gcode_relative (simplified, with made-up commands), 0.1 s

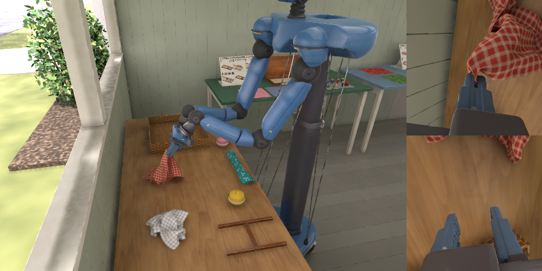R 600 -135 127, 37 0 -93, 93 0 37, 41. L 652 66 211, 63 0 -78, -78 0 -63, 2. Base. Camera 730 1223 929, -18 -86 -48, -98 22 -2

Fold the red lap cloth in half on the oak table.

T2 G91 G1 X-6.6 Y0.0 Z15.0 A-0.5 B-1.4 C0.0 S4.4
